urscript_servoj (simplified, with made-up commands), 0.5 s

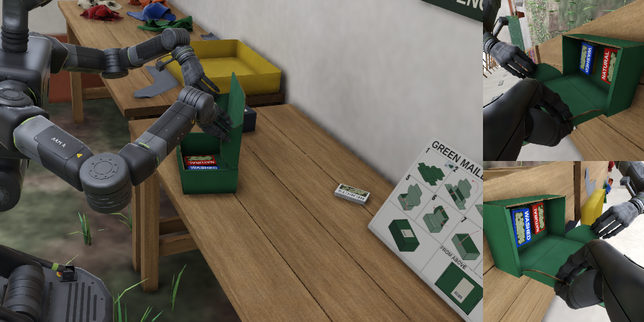R joints 84 50 -65 102 93 -54 -78, 576 -136 189, 74 13 -67, -28 95 -12, 0, tips 15 39 123, 20 53 125, 4 53 124, -13 52 121, -28 53 109. L joints 69 41 -42 101 84 -69 -80, 577 128 190, 73 -15 -67, 30 95 12, 0, tips 15 -39 124, 21 -52 124, 4 -53 124, -12 -52 122, -28 -53 109. Torso joints 208. Base. Camera 296 -1419 851, 22 85 -49, 98 -20 9
right: servoj([1.4676, 0.8786, -1.1270, 1.7888, 1.6265, -0.9496, -1.3609])
right: rq_move(255)
right: set_thumb([0.015, 0.039, 0.123])
right: set_index([0.020, 0.053, 0.125])
right: set_middle([0.004, 0.053, 0.124])
right: set_ring([-0.013, 0.052, 0.121])
right: set_little([-0.028, 0.053, 0.109])
left: servoj([1.2108, 0.7230, -0.7364, 1.7702, 1.4663, -1.1981, -1.3909])
left: rq_move(255)
left: set_thumb([0.015, -0.039, 0.124])
left: set_index([0.021, -0.052, 0.124])
left: set_middle([0.004, -0.053, 0.124])
left: set_ring([-0.012, -0.052, 0.122])
left: set_little([-0.028, -0.053, 0.109])
set_torso([0.208])
set_base([0.000, 0.000, 0.0000])

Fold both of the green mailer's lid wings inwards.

right: servoj([1.5168, 0.8037, -1.1841, 1.8892, 1.2567, -0.9746, -0.6596])
right: set_thumb([0.017, 0.057, 0.116])
right: set_index([0.020, 0.044, 0.121])
right: set_middle([0.004, 0.051, 0.123])
right: set_ring([-0.012, 0.049, 0.120])
right: set_little([-0.028, 0.051, 0.109])
left: servoj([1.2449, 0.6526, -0.7987, 1.8716, 1.1568, -1.2253, -0.7898])
left: set_thumb([0.017, -0.058, 0.116])
left: set_index([0.020, -0.046, 0.122])
left: set_middle([0.004, -0.051, 0.123])
left: set_ring([-0.011, -0.047, 0.120])
